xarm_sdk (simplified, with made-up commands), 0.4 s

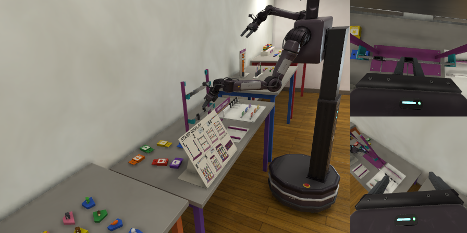R 628 -223 582, 51 54 -66, 75 -66 4, 110. L 570 528 189, 57 7 -82, 13 -99 0, 22. Base. Camera -366 1824 800, 64 -66 -39, -75 -65 -11
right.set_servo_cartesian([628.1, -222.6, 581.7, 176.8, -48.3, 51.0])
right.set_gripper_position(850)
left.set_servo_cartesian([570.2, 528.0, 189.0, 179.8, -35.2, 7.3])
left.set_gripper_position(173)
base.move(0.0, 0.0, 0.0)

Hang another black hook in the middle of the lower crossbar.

right.set_servo_cartesian([628.4, -222.5, 581.6, 176.8, -48.3, 51.0])
left.set_servo_cartesian([571.1, 528.0, 180.8, 180.0, -35.5, 7.2])
left.set_gripper_position(11)
base.move(0.1, 0.0, 0.0)
